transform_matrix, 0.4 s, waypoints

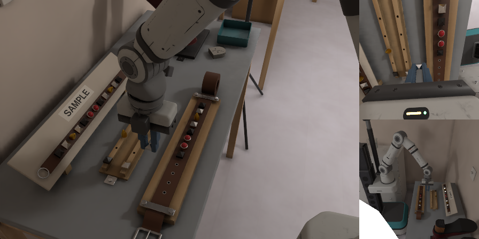R 499 -190 66, 1 0 -100, -100 9 -1, 15. Camera 329 241 586, 17 -70 -70, -97 -24 1
matrix: -0.095 -0.995 0.014 0.499 -0.995 0.095 -0.002 -0.190 0.000 -0.014 -1.000 0.066; gripper: 0.015

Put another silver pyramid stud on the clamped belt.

matrix: -0.095 -0.995 0.012 0.437 -0.995 0.095 -0.001 -0.183 0.000 -0.012 -1.000 0.049; gripper: 0.000
